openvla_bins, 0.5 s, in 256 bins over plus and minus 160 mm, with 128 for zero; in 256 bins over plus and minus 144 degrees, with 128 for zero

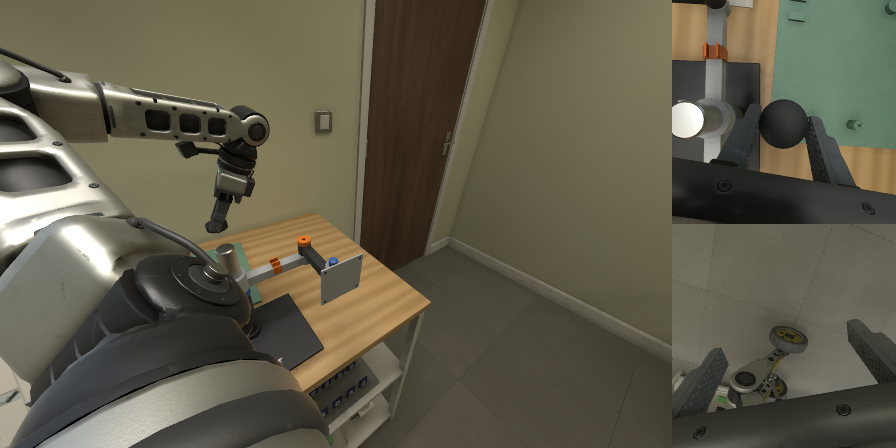R 336 672 -150, 0 87 50, -42 45 -79, 110. L -257 -7 482, -44 85 28, -39 -47 79, 42. Base. Head 55 30. Camera 1295, 0 -87 -50

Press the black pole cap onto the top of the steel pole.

128 128 128 128 128 128 255 172 122 104 128 118 123 73 128 128 128 128 128
